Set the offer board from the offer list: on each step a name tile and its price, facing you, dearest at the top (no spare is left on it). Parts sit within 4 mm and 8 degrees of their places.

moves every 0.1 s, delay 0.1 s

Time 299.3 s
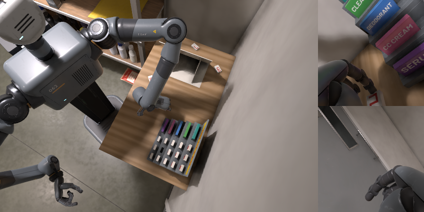C571 R403757222593521472474487404023t516519623i526574625m506544575r487540567e334675242 L505766340509597521402505518029t516486623i526426625m506455564r487458557e517653382

L450514478493508498500
L459515478493511503500
L469516480493511506500
L477516482493510507500
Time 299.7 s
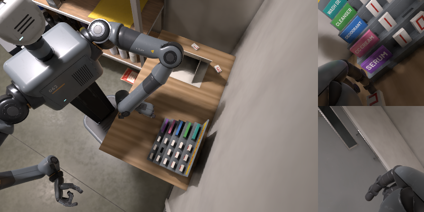C571 R403757222593521472474487404023t516519623i526574625m506544575r487540567e334675242 L485772330512599509405509529029t516486623i526426625m506455564r487458557e514667363

L485516486495508506500
L491515490497506505500t504481497r500499500
L496514495498504503500
L499511499
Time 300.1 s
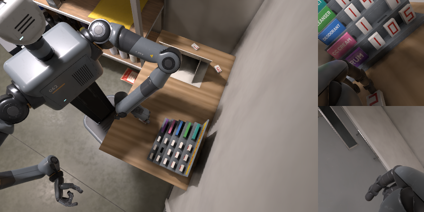C571 R403757222594521472474487404023t516519623i526574625m506544575r487540567e334675242 L479779325505600503408504539029t516486623i526426625m506455564r486457557e513672360

L500506500
hold
hold
hold
L499502501t503490499i499510498
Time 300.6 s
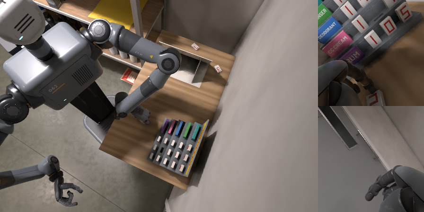C571 R403757222594521472474487404023t516519623i526574625m506544575r487540567e334675242 L479781324504600502408503540029t516486623i526426625m506455564r486457557e512673360

L499501501t500499500i500500501
L499500501t500501500i500499500
L499500501t500502500i500499500
L499499501t500503500i500499499
L500497501t500503500i500498500
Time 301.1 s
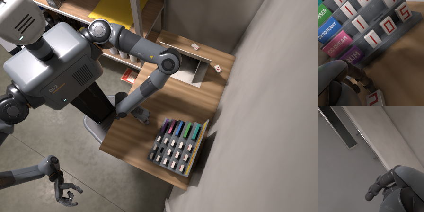C571 R403757222594521472474487404023t516519623i526574625m506544575r487540567e334675242 L479781325504600502408503540031t515487623i526424625m506455564r486457557e512673360

L500490500t501506500i501493500m500501504r500501504
L501484500501499501500t501503500m500501507r500501505
L506481501503496505500t501501500m500501507r500501505
L510482503507493510500m500500506r500501505
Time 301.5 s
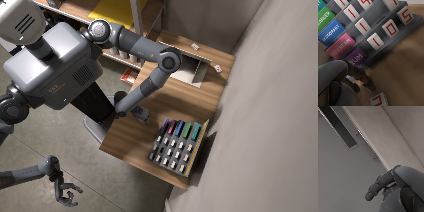C571 R403757222594521472474487404023t516519623i526574625m506544575r487540567e334675242 L479777325504600502408503539038t516492623i527418625m506456567r487458560e513670360

L514484504510489513500m500500504r500501504
L516486504512485515500t501496500i500503500m500500503r500501504
L515490504514480515500t501495500i500505500
L512492503515476513500t500496500
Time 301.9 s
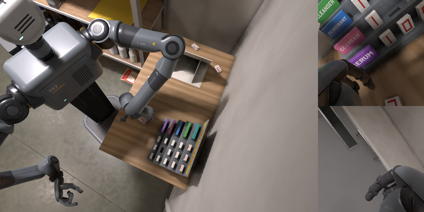C571 R403757222594521472474487404023t516519623i526574625m506544575r487540567e334675242 L483770327486598514404482523038t516491623i527417625m506457574r487459565e516660370

L507494503515474508500t500497500i500505500
L502495502514472503500t500497500i500504500
L497496500513471499500
L494497500512471497500t500496500i500502500
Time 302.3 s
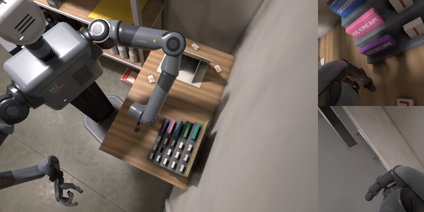C571 R403757222594521472474487404023t516519623i526574625m506544575r487540567e334675242 L486767328466591524407470481030t517486623i526423625m506457574r487459566e516661371

L492498499512471495500t500496500i500505499
L492499497512471493500t500499500i500501500
L493501495512474493500t500497500i500504500
L495502493511477494500t500500501i500498500
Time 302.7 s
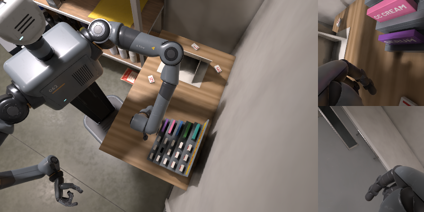C571 R403757222593521472474487404023t516519623i526574625m506544575r487540567e334675242 L483766327461589524423483438024t517482623i526427624m506457574r487459566e514667363

L497505492511480494500i500498500
L498507492510482495500t500501500
L499509492509486496500
L500510492508489497500
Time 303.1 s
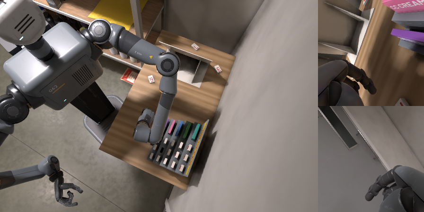C571 R403757222593522472474487404023t516519623i526574625m506544575r487540567e334675242 L481768324461588526446501416025t517482624i526425625m506457574r487459566e511674356

L501511494506492498500
L500510496504494499500
L500506498502497499500
hold
